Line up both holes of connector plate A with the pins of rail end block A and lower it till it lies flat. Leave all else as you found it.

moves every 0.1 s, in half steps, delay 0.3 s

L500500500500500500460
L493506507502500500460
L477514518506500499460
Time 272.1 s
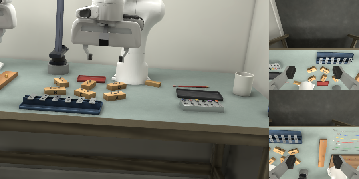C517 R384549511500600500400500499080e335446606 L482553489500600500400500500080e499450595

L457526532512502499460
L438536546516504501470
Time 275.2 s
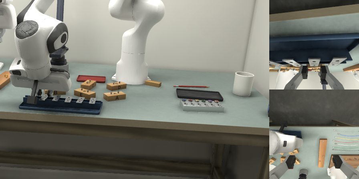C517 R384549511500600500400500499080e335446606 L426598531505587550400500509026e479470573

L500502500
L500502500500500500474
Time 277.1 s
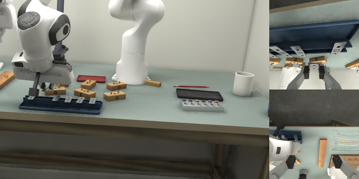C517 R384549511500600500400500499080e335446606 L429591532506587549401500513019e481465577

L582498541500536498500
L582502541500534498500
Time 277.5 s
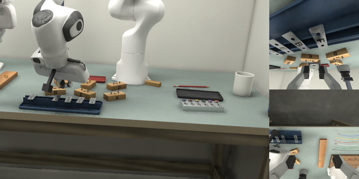C517 R384549511500600500400500499080e335446606 L446590541519587546408500539019e485458584

L582502539500536500500
L582504541500536498500
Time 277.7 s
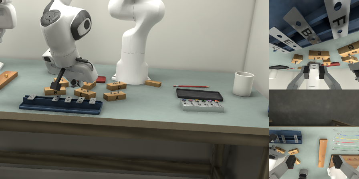C517 R384549511500600500400500499080e335446606 L455590545525587543414500551019e488455588

L580508539500534498500
L571514536500530500500
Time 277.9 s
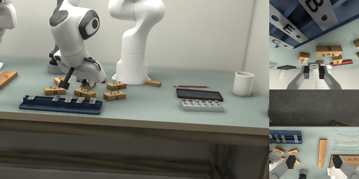C517 R384549511500600500400500499080e335446606 L465591550530587539422500562019e490452592

L552516526500522500500
L531514515500514500500
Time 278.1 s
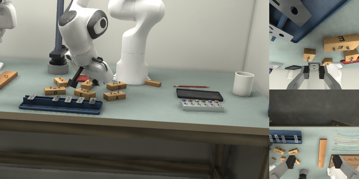C517 R384549511500600500400500499080e335446606 L474591554536587534431500573019e492450597

L515508507500508498500
L506504503
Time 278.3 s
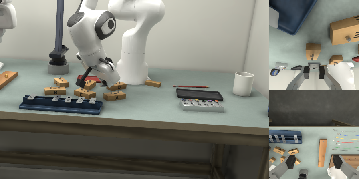C517 R384549511500600500400500499080e335446606 L482593558539587530441500581019e494449599

L502502502
hold
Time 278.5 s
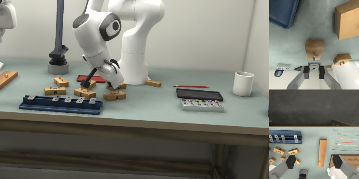C517 R384549511500600500400500499080e335446606 L486594560541587527446500584019e494448600

hold
hold
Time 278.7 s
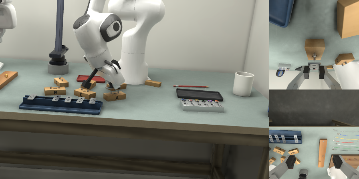C517 R384549511500600500400500499080e335446606 L487595560542587526447500585019e494449599

hold
L502502502
L504504504
L506508505
L509512507
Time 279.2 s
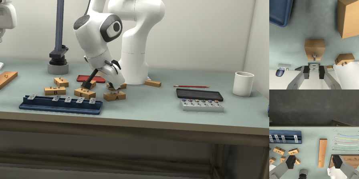C517 R384549511500600500400500499080e335446606 L487595560542587526447500585019e494449599

L506512505
L502510502
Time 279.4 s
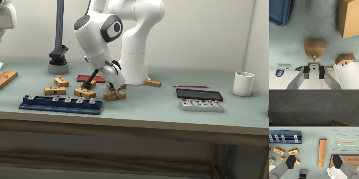C517 R384549511500600500400500499080e335446606 L487595560542587527447500585019e494449599

L500506500
L500506500
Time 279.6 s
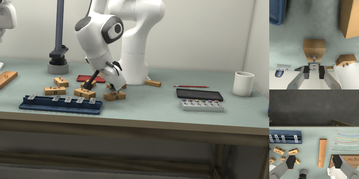C517 R384549511500600500400500499080e335446606 L488597561542587527447500585019e495449598

L500506498
L500506500
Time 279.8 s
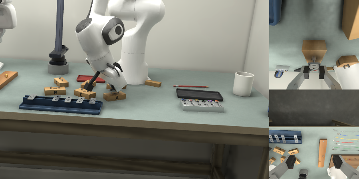C517 R384549511500600500400500499080e335446606 L488598562542587527447500585019e494450597

L500504500
L500504500
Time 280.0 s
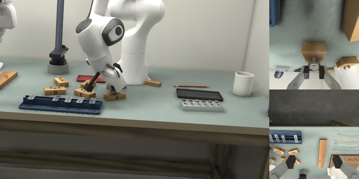C517 R384549511500600500400500499080e335446606 L488598562542587526447500585019e494450596

L500506500
L500508500
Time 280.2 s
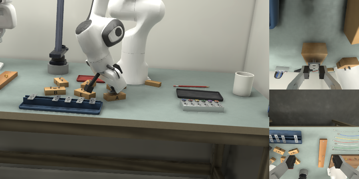C517 R384549511500600500400500499080e335446606 L488599561542587527447500585019e494450595

L500506500
L500504500
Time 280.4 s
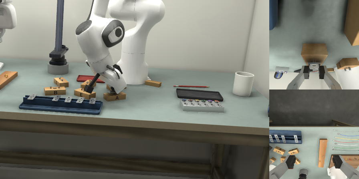C517 R384549511500600500400500499080e335446606 L488599561542587526447500585019e494451595

L500504500
hold
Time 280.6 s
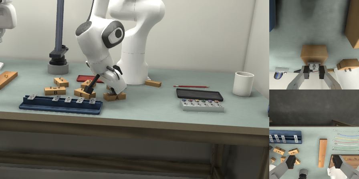C517 R384549511500600500400500499080e335446606 L488600561542587527447500585019e494451594

hold
L500502500
L500502500500500500510
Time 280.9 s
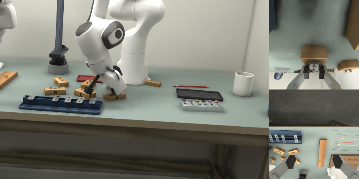C517 R384549511500600500400500499080e335446606 L488601561542587527447500585019e494451593

L500502500500500500507
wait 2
L500500502
L500490502
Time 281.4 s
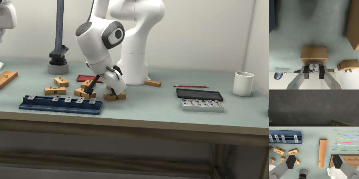C517 R384549511500600500400500499080e335446606 L488601561542587527447500585025e494451593

L500474500
L500450498
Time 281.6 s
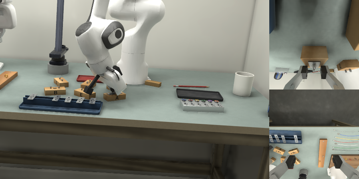C517 R384549511500600500400500499080e335446606 L488601561542587527447500585027e494451593

L500430500
L500422500
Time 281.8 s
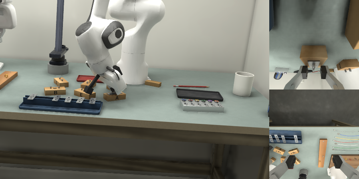C517 R384549511500600500400500499080e335446606 L488600562542587527447500585026e494451594

L500426500
L500442500
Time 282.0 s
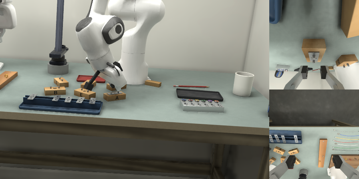C517 R384549511500600500400500499080e335446606 L488595561542587526447500585026e495448600

L500464502
L500484502
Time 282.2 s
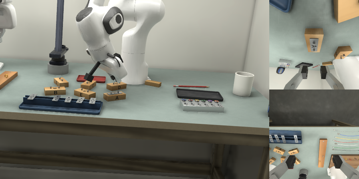C517 R384549511500600500400500499080e335446606 L488586561542587526447500585026e496445611

hold
L500500500500500500500
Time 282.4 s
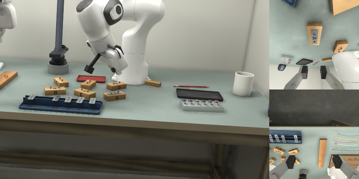C517 R384549511500600500400500499080e335446606 L488579561542587526447500585026e497443618

L500500500
hold
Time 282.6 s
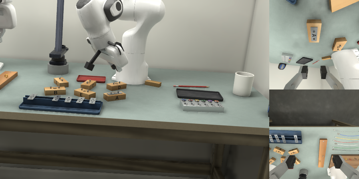C517 R384549511500600500400500499080e335446606 L488577562542587526447500585026e498443621

hold
hold
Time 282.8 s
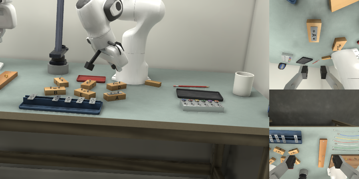C517 R384549511500600500400500499080e335446606 L488577562542587526447500585026e498443621

hold
hold
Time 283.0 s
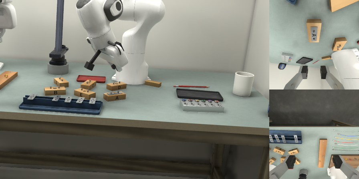C517 R384549511500600500400500499080e335446606 L488577562542587526447500585026e498443621

hold
hold
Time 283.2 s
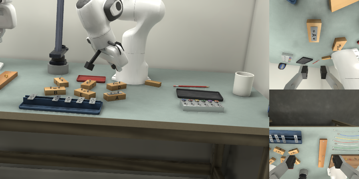C517 R384549511500600500400500499080e335446606 L488577562542587526447500585026e498443621

hold
hold
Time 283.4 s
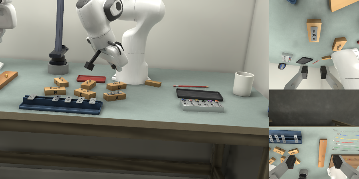C517 R384549511500600500400500499080e335446606 L488577562542587526447500585026e498443621

done
